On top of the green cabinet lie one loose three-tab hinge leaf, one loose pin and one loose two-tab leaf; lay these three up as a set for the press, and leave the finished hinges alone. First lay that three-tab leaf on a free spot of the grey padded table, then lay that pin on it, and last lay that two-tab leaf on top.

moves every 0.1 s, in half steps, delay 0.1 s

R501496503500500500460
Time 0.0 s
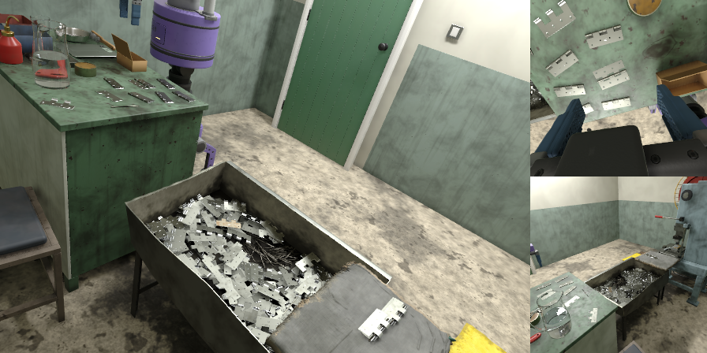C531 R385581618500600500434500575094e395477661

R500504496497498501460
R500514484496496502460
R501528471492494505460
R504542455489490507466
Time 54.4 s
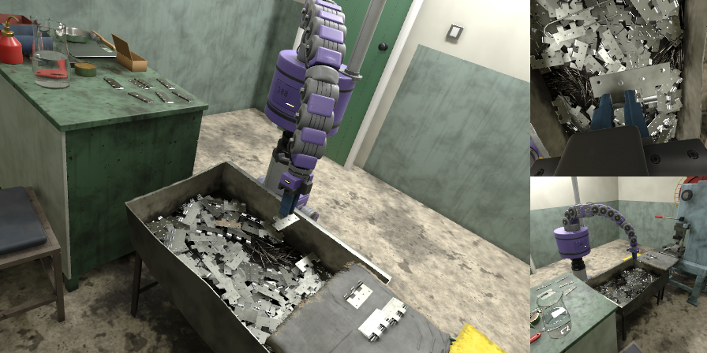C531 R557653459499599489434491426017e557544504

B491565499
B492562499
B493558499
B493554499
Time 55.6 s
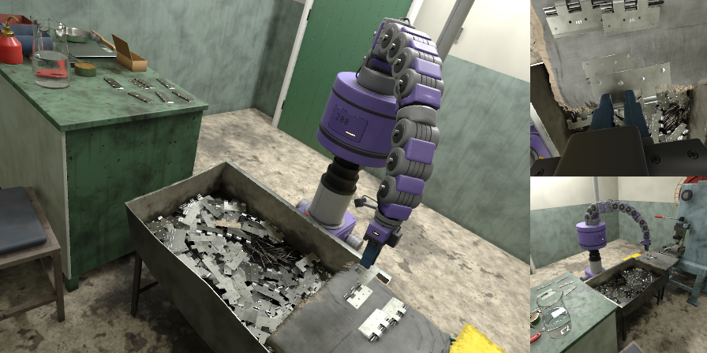C531 R609653422499599489433491426017e609543467

B499506500
hold
hold
hold
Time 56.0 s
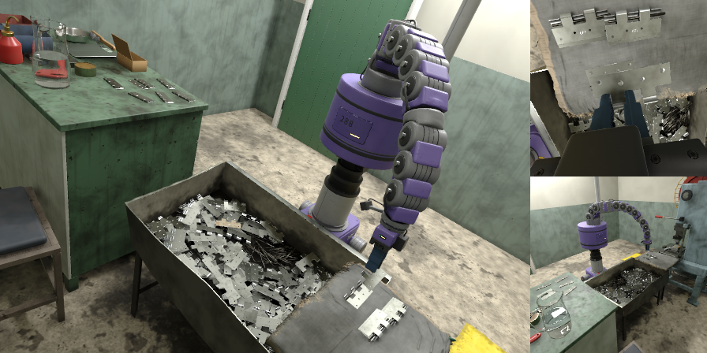C531 R612653420499599489433491426017e612543466

hold
hold
R503512507
R503530514500498500500
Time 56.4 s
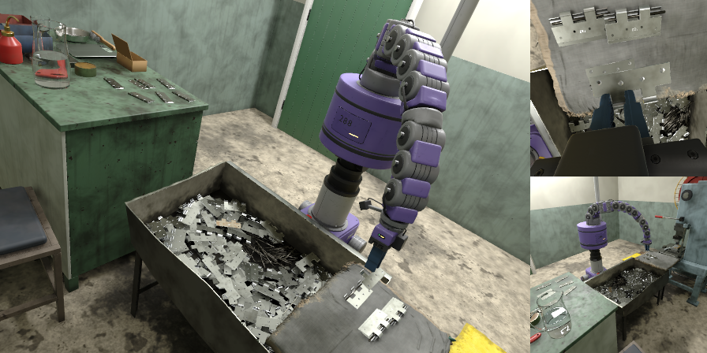C531 R612653420499599489433491426017e612544465

R504554521
R505566526499496502500
R507566527
R505556522500498500500
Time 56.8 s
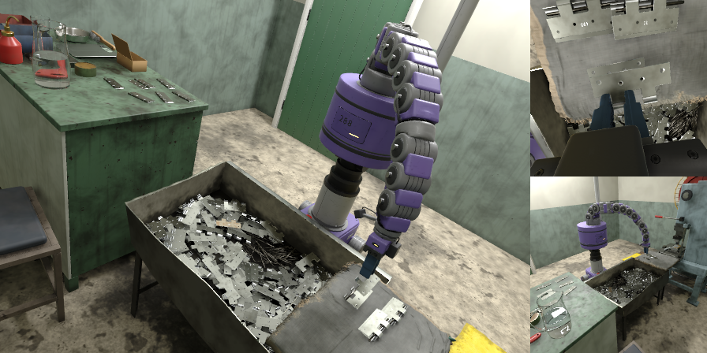C531 R612664424499599490435492425017e612553466

R502538513
R500526507
R500520504
R501518503
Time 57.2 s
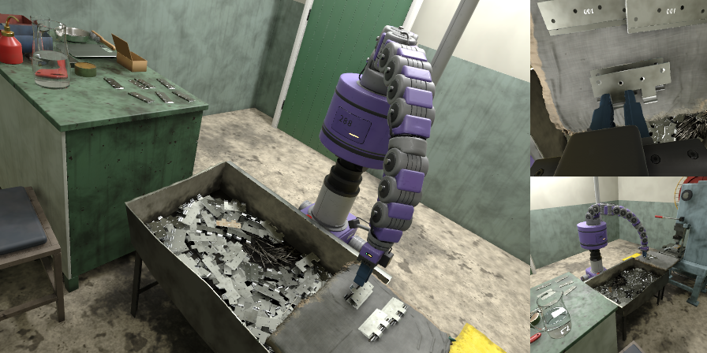C531 R613675427499599490435492424017e612562466

hold
R501498503499498502510
R499496502500498500509
hold
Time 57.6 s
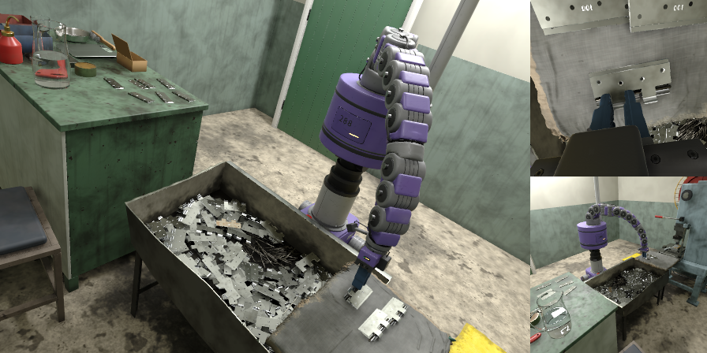C531 R613678427499599490436491424020e612564466

R499496502
hold
hold
hold
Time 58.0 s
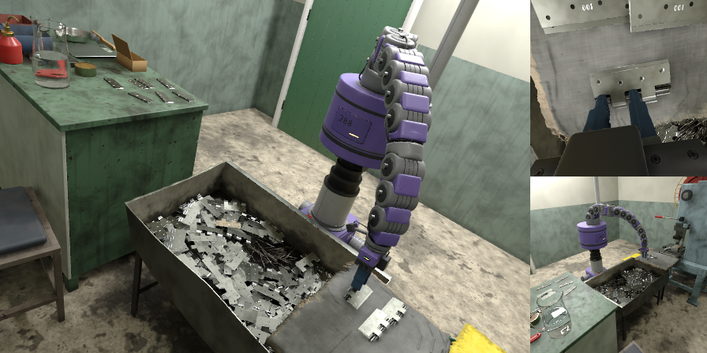C531 R613678427499599490436492424027e611564466

hold
hold
R502480501
R499460502
R496436500
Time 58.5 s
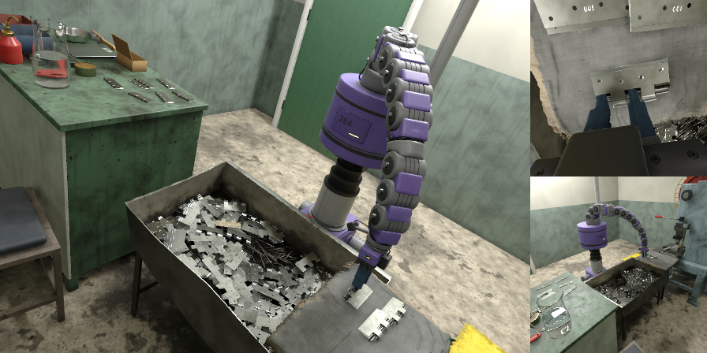C531 R613675427499599490436492424026e611563466

R495420501500500500534
R493414500500500500500
R492418502
R493436500
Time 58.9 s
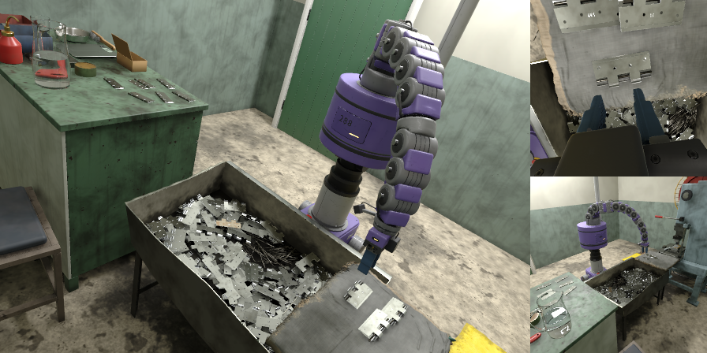C531 R612659427499599489436491424042e612548467

R496458500
R497480501
hold
hold
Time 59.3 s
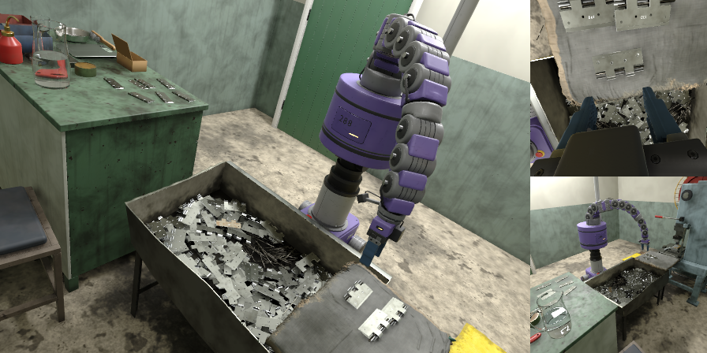C531 R611652427499599490436491424060e612540468

R502496501
hold
hold
hold
hold
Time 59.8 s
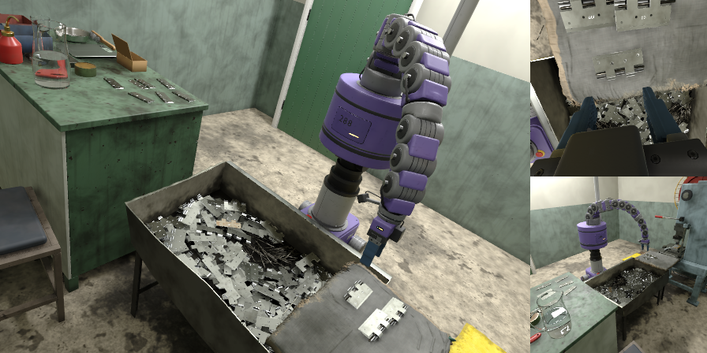C531 R611652426499599490436492424060e612540468

hold
hold
hold
hold
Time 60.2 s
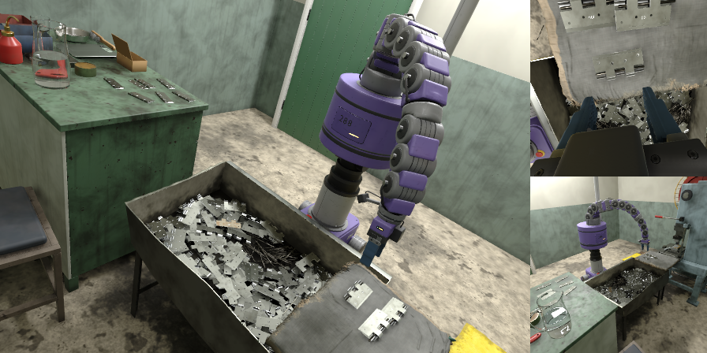C531 R611652426499599490436492424060e612540468

hold
hold
hold
hold
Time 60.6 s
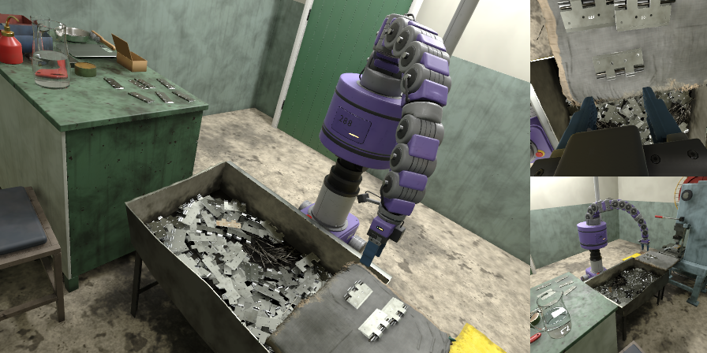C531 R611652426499599490436491424060e612540468

done
